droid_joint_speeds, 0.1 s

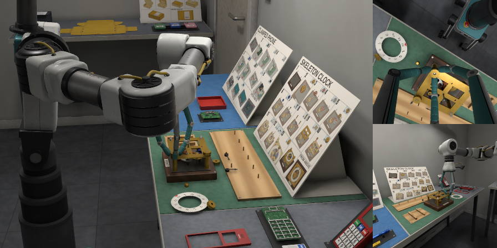R joints 98 60 -87 128 -87 93 160, 382 -182 80, 0 0 -100, 4 100 0, 18, tips 0 -16 200, 13 8 199, -14 7 200. Torso joints 260. Camera 180 -1413 683, 17 91 -38, 98 -19 -1

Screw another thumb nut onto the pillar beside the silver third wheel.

[-0.04, 0.01, 0.02, -0.02, -0.01, 0.00, -2.16, 0.88, 0.000, 0.000, 0.000, 0.000, 0.000, 0.000, -0.012, 0.004, 0.001, 0.002]
